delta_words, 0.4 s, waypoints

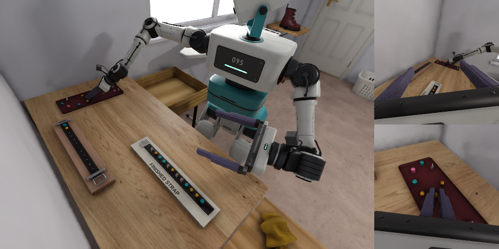R -513 669 909, -78 63 -5, -6 0 100, 13. L 101 389 391, -88 7 46, 42 -33 85, 128. Base. Camera 692, 5 68 73, 100 -8 0

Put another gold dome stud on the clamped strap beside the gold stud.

R up 24 near 3 tipaway 0 close 13 L right 0 B500500500
